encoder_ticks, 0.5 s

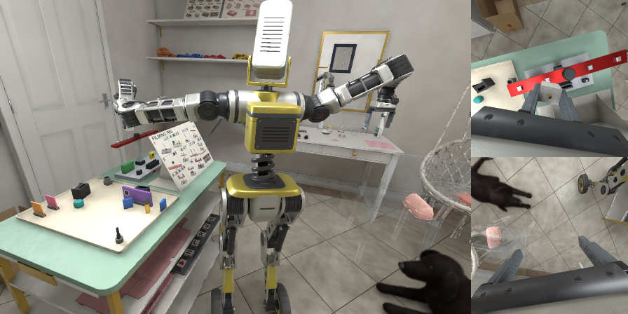R joints 29 129 -54 83 -54 78 143, 192 -649 339, 0 0 -100, 0 100 0, 110. L joints 24 79 -2 73 -111 97 20, 382 639 273, 16 12 -98, 61 -79 0, 35. Torso joints 444. Base. Camera -782 228 560, 92 -13 -37, -13 -99 4
2375,3514,1431,2998,1436,2935,3671,110,2318,2948,2030,2880,789,3154,2272,35,444,0,0,2048

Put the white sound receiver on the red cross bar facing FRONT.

2375,3513,1431,2996,1435,2935,3670,110,2673,2753,1836,2754,536,3245,2445,1,444,0,0,2048
